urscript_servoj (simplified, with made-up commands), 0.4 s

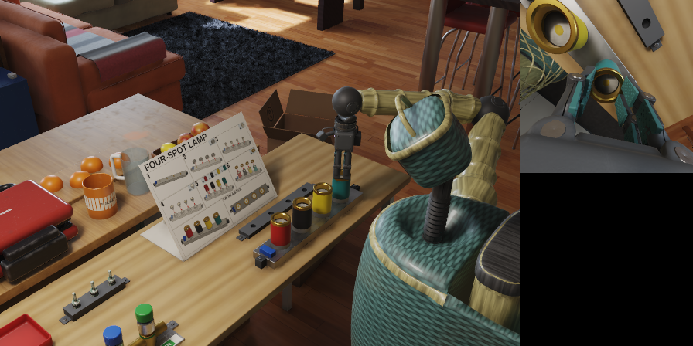R joints 126 75 76 131 -69 -100 24, 497 -341 136, 0 0 -100, 55 -84 0, 43. Torso joints 493. Base. Camera -328 1011 1120, 55 -64 -54, -76 -65 -1
servoj([2.1933, 1.3108, 1.3339, 2.2880, -1.2112, -1.7450, 0.4122])
rq_move(158)
set_torso([0.493])
set_base([0.000, 0.000, 0.0000])

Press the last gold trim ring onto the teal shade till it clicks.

servoj([2.1739, 1.3188, 1.3123, 2.2985, -1.2369, -1.7223, 0.4081])
rq_move(159)
set_torso([0.492])
set_base([0.000, 0.000, -0.0001])
